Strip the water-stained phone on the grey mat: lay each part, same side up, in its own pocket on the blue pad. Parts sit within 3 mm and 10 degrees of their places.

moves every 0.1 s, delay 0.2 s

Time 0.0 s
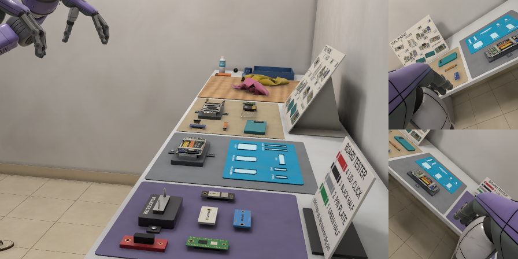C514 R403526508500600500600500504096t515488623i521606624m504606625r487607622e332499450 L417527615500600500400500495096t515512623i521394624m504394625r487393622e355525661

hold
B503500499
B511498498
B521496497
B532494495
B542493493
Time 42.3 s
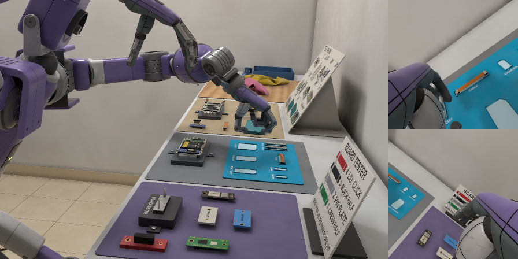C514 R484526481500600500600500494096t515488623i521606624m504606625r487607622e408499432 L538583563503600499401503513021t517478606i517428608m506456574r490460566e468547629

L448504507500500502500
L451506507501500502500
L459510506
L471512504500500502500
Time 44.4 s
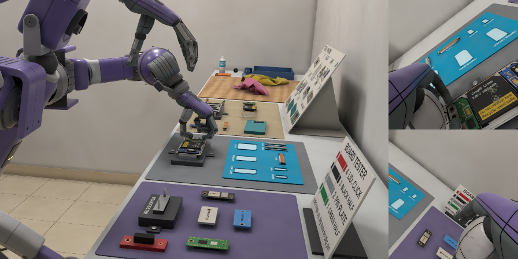C514 R484526481500600500600500494096t515488623i521606624m504606625r487607622e407499432 L506590567500600500401500513013t517474606i517435608m506456574r490460566e456550642

Lm500500497r500500497
Lt500496499m500500497r500500497
Lm500500497
Lt500496498m500500497r500500497
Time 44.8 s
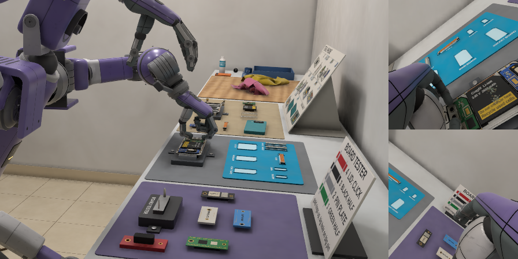C514 R484526481500600500600500494096t515488623i521606624m504606625r487607622e407499432 L506590567500600500401500513013t517473607i518435608m506456570r490460562e456550642

L500499500
L500497500m500500497r500499497
L501492499e501493499
L503488498
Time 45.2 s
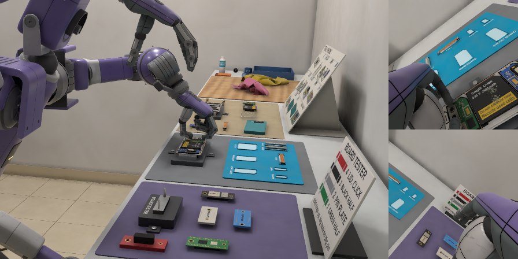C514 R484526481500600500600500494096t515488623i521606624m504606625r487607622e407499432 L506590567500600500401500513013t517473607i517435609m506456567r490460559e456550642

L509487493m500499497r500499498
L519489485
L530492477
L537496472r500499499
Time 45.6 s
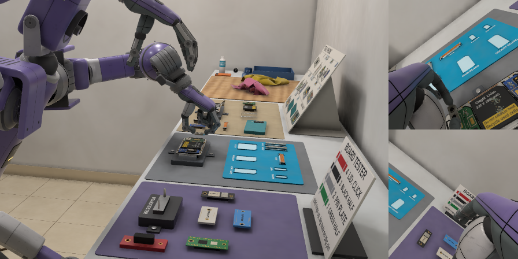C514 R484526482500600500600500494096t515488623i521606624m504606625r487607622e408499432 L510585564500600500401500513013t517473607i517435609m506455563r490458556e460547639

L539498471e525497466
L540500470e523496464
L541501469e522498461
L541504469e520502460
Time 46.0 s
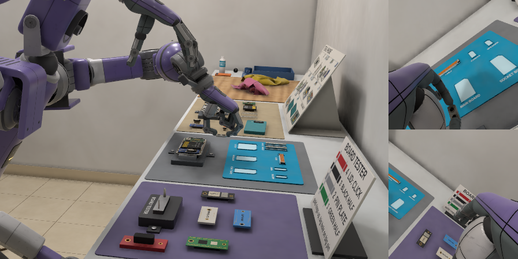C514 R484526481500600500600500494096t515488623i521606624m504606625r487607622e407499432 L526583552500600500401500513013t517473607i517435609m506455563r490457556e471545624

L541506470e518502458
L541507470
L539507471
L535510473
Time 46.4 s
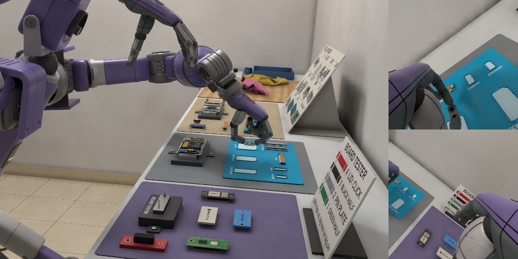C514 R484526481500600500600500494096t515488623i521606624m504606625r487607622e408499432 L543585539499600500401499513013t517473607i517435609m506455563r490457555e478546606

L529511478
L521512485
L514511491
L507510496
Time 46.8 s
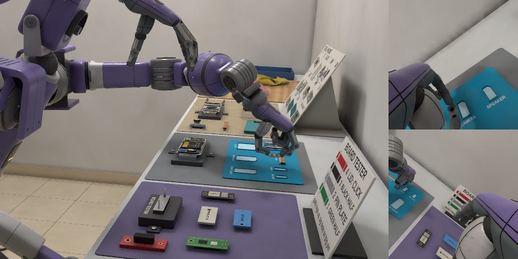C514 R484526481500600500600500494096t515488623i521606624m504606625r487607622e408499432 L556590530499600500401499513013t518473607i517435609m506455563r490457555e482548590

L503507499
hold
hold
hold
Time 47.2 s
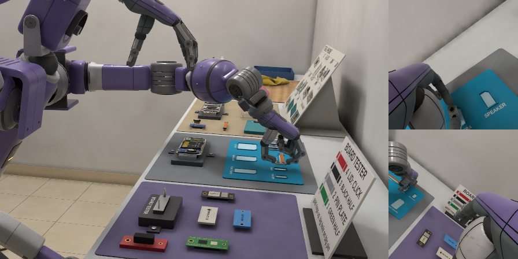C514 R484526481500600500600500494096t515488623i521606624m504606625r487607622e408499432 L558593529500600500401500513013t518473607i517435609m506455563r490457555e482550587

L501503500500501500500
L501507501
L501508500500501500500
L500506500
L500504500
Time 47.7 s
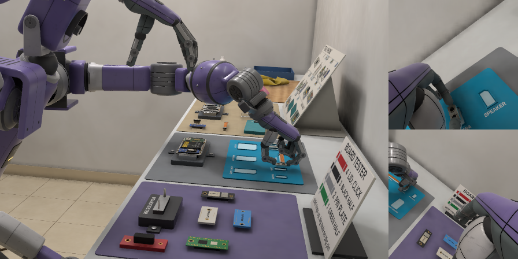C514 R484526481500600500600500494096t515488623i521606624m504606625r487607622e408499432 L558594529500600500401500514013t518473607i517435609m506455563r490457555e482551587

L500503501
hold
L500501500
hold
